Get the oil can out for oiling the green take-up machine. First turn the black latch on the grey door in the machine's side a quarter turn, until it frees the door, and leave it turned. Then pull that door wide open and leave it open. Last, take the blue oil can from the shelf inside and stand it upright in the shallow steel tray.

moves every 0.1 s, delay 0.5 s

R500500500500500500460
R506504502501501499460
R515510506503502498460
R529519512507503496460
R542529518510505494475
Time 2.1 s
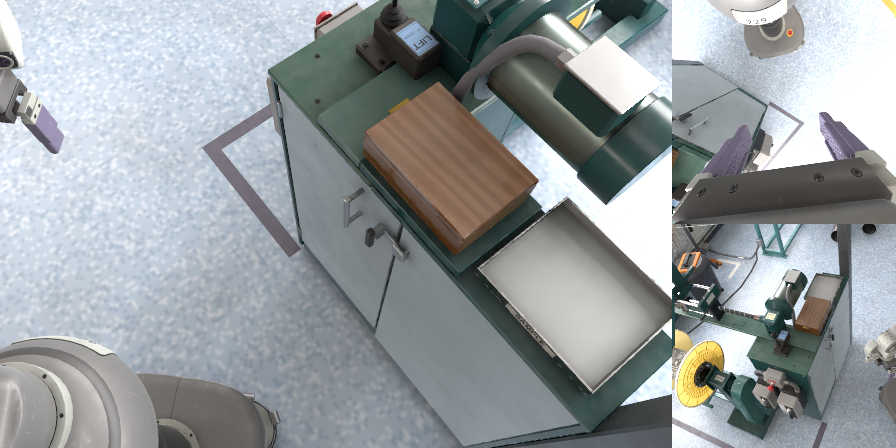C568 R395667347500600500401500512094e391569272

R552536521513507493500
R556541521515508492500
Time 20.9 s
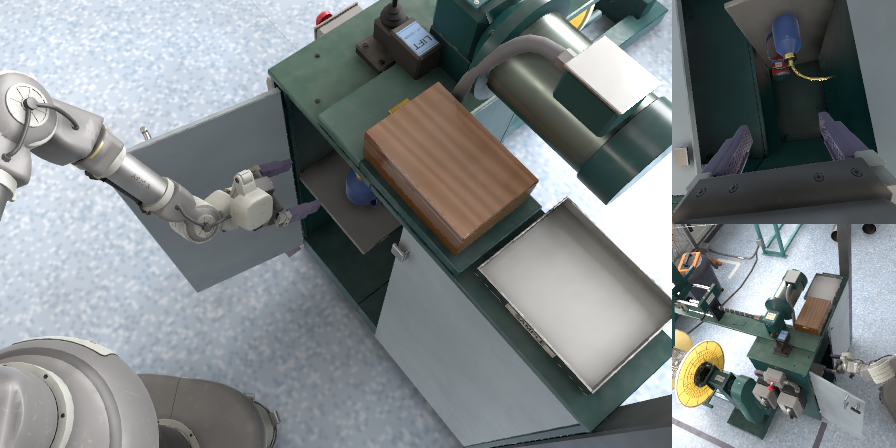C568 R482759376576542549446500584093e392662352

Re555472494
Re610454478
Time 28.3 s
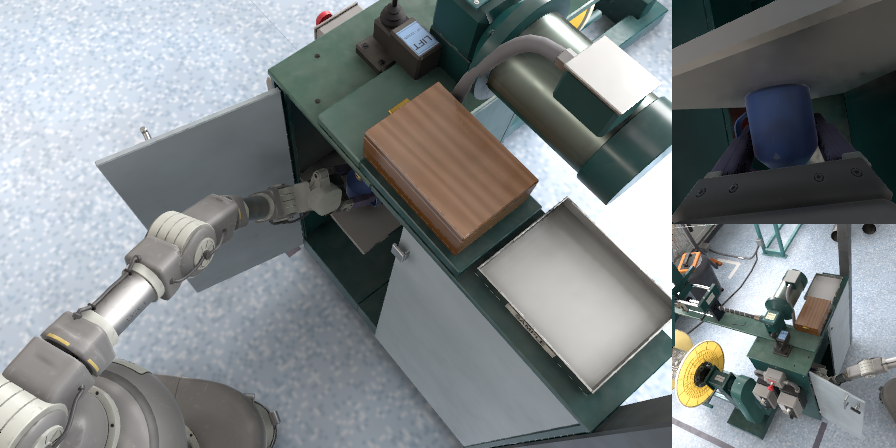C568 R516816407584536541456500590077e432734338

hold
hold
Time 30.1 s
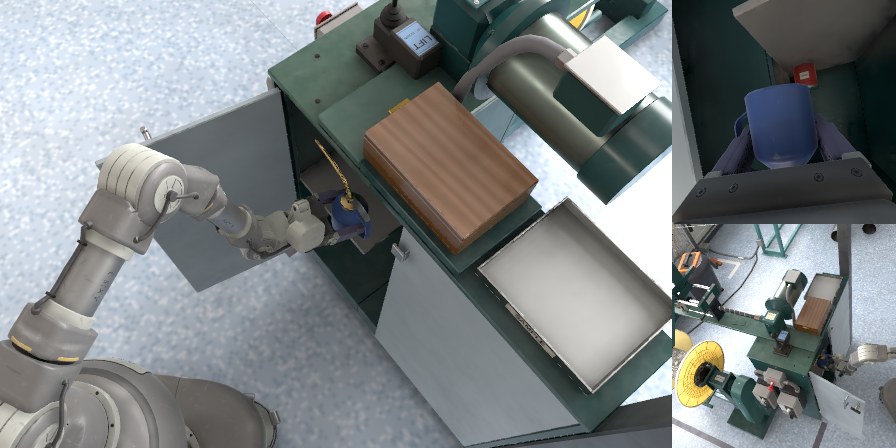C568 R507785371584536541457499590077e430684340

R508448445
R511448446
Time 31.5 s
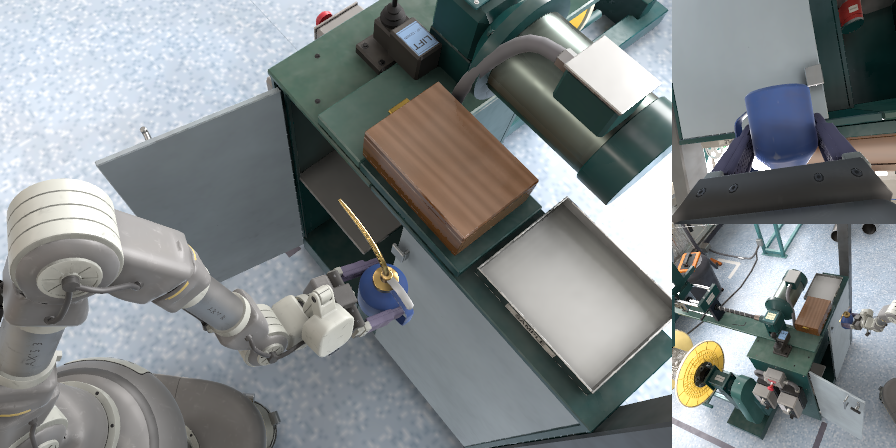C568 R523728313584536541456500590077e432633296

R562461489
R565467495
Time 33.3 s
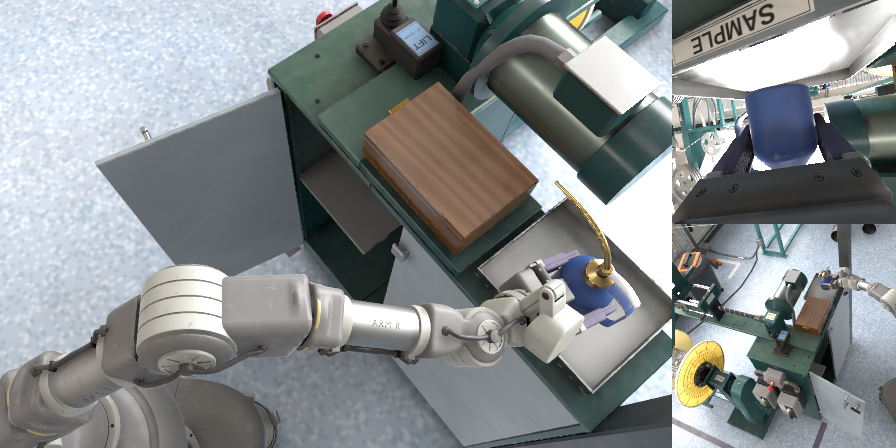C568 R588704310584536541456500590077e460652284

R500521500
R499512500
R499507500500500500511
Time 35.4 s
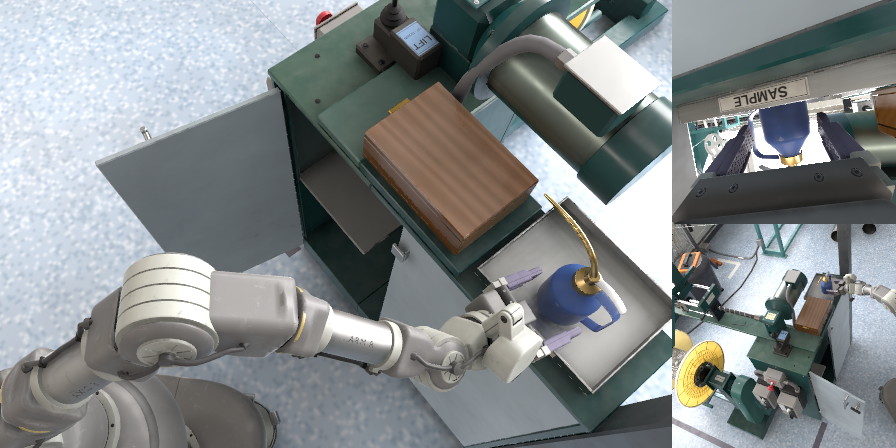C568 R573711302584536541457500590088e453644284

hold
hold
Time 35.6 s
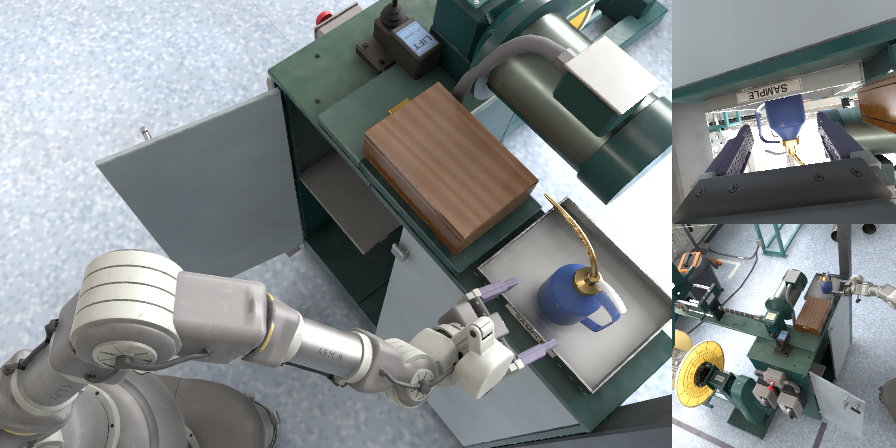C568 R563708298584535540457500590088e446637282

hold
hold
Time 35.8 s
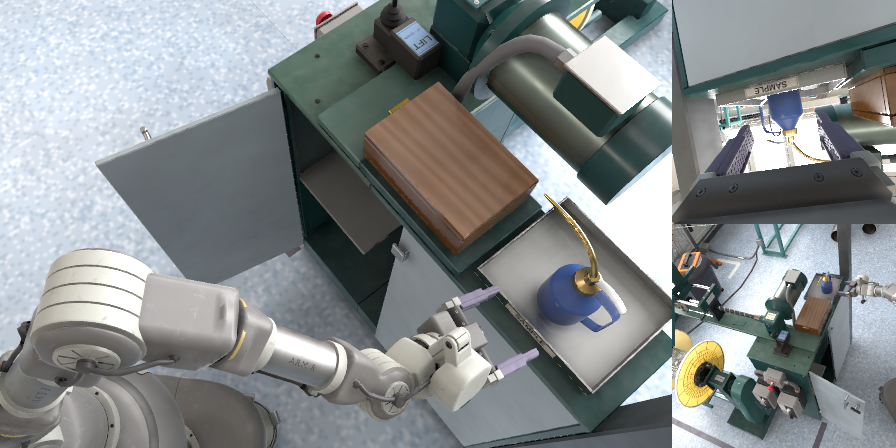C568 R558705295584536541456500590088e441634281

hold
hold
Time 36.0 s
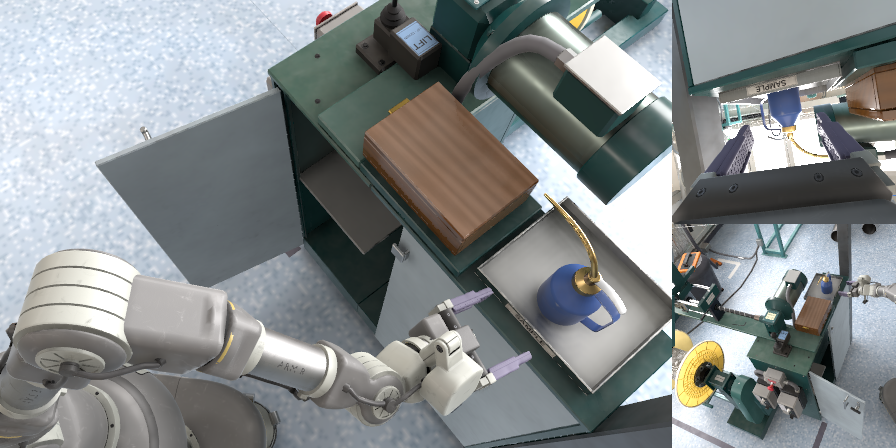C568 R557705295584536541456500590088e441633281

hold
hold
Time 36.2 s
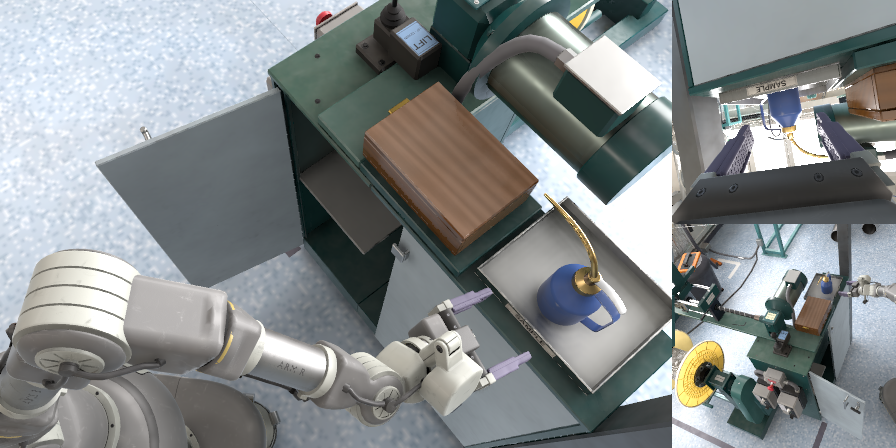C568 R557705295584536541456500590088e441633281

hold
hold
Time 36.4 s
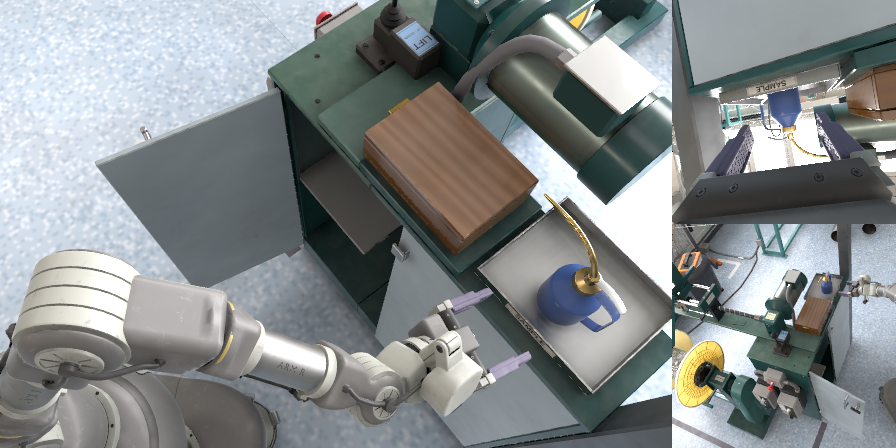C568 R557705295584536541456500590088e441633281

hold
hold
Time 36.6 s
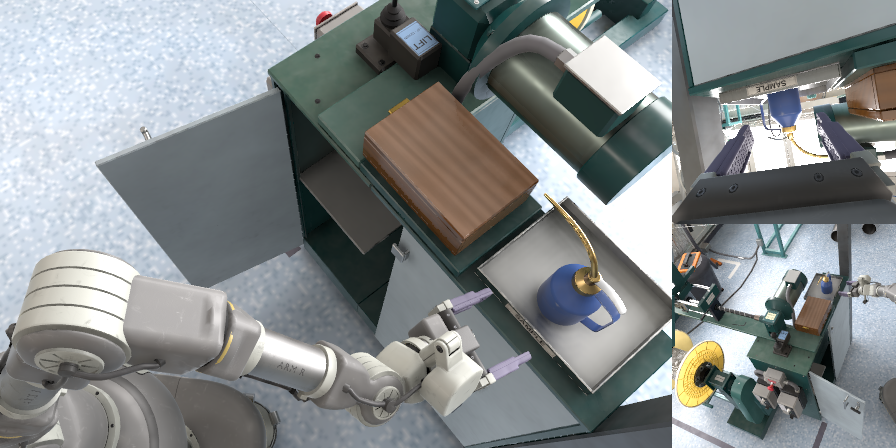C568 R557705295584536541456500590088e441633281

hold
hold
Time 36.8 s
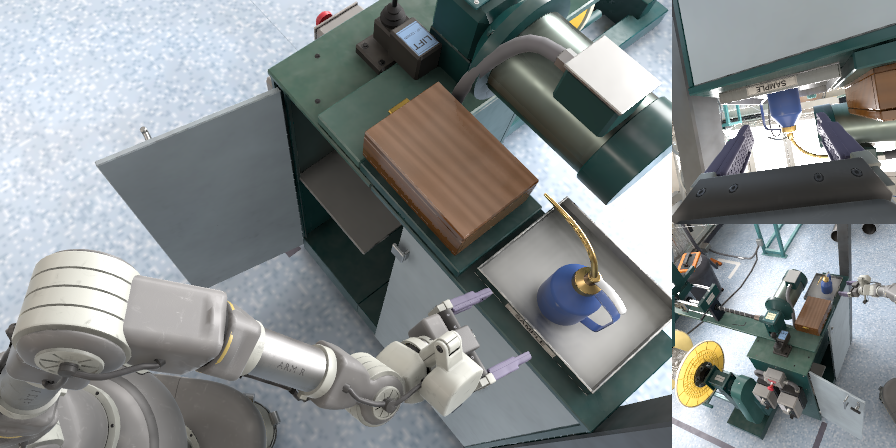C568 R557705295584536541456500590088e441633281

done
